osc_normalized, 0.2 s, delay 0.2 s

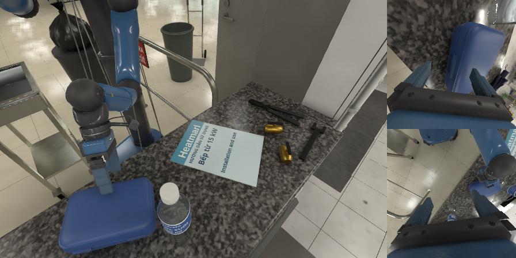R 631 98 1407, 0 0 -100, 0 100 0, 94. L 696 301 1092, 43 12 -89, 86 25 45, 94. Camera 940 556 1538, -69 -7 -72, -6 100 -3

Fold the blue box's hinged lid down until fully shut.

[0.001, 0.000, 0.000, 0.000, 0.000, 0.000, -1.00, -0.150, -0.023, 0.147, -0.010, -0.110, 0.001, -1.00]
